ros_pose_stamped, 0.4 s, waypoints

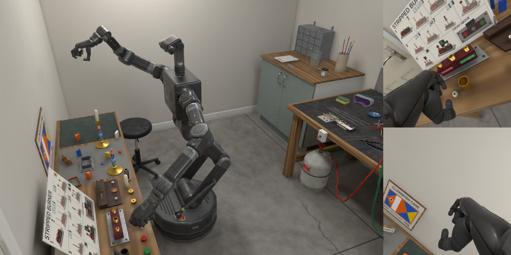R 560 -204 1382, 40 16 -90, 89 16 42, 22, tips 16 21 106, 17 72 108, 6 43 74, -10 40 66, -22 39 60. L 423 710 883, 5 1 -100, -98 -18 -5, 16, tips 17 -25 106, 17 -69 108, 6 -43 74, -10 -40 66, -22 -39 60. Base. Camera 522 1670 1943, -29 -81 -51, -94 34 -1
right_pose: {position: {x: 0.5597, y: -0.2040, z: 1.3823}, orientation: {x: 0.619, y: 0.753, z: 0.194, w: 0.107}}
right_gripper: {position: 0.0216}
right_thumb: {thumb_x: 0.0162, thumb_y: 0.0212, thumb_z: 0.1063}
right_index: {index_x: 0.0166, index_y: 0.0723, index_z: 0.1077}
right_middle: {middle_x: 0.0064, middle_y: 0.0433, middle_z: 0.0741}
right_ring: {ring_x: -0.0098, ring_y: 0.0402, ring_z: 0.0657}
right_little: {little_x: -0.0216, little_y: 0.0389, little_z: 0.0598}
left_pose: {position: {x: 0.4226, y: 0.7099, z: 0.8832}, orientation: {x: -0.768, y: 0.640, z: -0.016, w: 0.019}}
left_gripper: {position: 0.0161}
left_thumb: {thumb_x: 0.0170, thumb_y: -0.0249, thumb_z: 0.1061}
left_index: {index_x: 0.0174, index_y: -0.0688, index_z: 0.1077}
left_middle: {middle_x: 0.0060, middle_y: -0.0432, middle_z: 0.0743}
left_ring: {ring_x: -0.0098, ring_y: -0.0401, ring_z: 0.0658}
left_little: {little_x: -0.0216, little_y: -0.0390, little_z: 0.0595}
base: {forward: 0.0000, left: 0.0000, turn_left: 0.000}

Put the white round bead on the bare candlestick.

right_pose: {position: {x: 0.5598, y: -0.2038, z: 1.3823}, orientation: {x: 0.619, y: 0.753, z: 0.193, w: 0.107}}
right_gripper: {position: 0.0221}
right_index: {index_x: 0.0164, index_y: 0.0724, index_z: 0.1077}
right_middle: {middle_x: 0.0064, middle_y: 0.0431, middle_z: 0.0736}
right_little: {little_x: -0.0214, little_y: 0.0389, little_z: 0.0599}
left_pose: {position: {x: 0.4304, y: 0.7048, z: 0.8454}, orientation: {x: -0.767, y: 0.641, z: -0.015, w: 0.019}}
left_gripper: {position: 0.0122}
left_thumb: {thumb_x: 0.0171, thumb_y: -0.0267, thumb_z: 0.1067}
left_index: {index_x: 0.0174, index_y: -0.0665, index_z: 0.1083}
left_middle: {middle_x: 0.0061, middle_y: -0.0433, middle_z: 0.0741}
left_ring: {ring_x: -0.0099, ring_y: -0.0402, ring_z: 0.0652}
left_little: {little_x: -0.0210, little_y: -0.0390, little_z: 0.0595}
